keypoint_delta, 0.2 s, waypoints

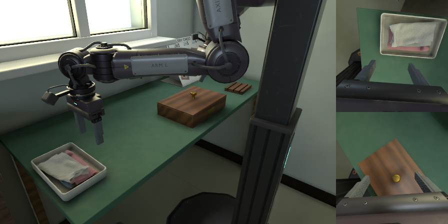R 123 298 962, -44 88 -15, -32 0 95, 110. L -227 344 541, 0 100 0, -76 0 65, 79. Base. Camera 482, 0 45 89, 100 0 0

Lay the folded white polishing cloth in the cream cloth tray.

R501500501 L550466535478500520524500481 B500500500
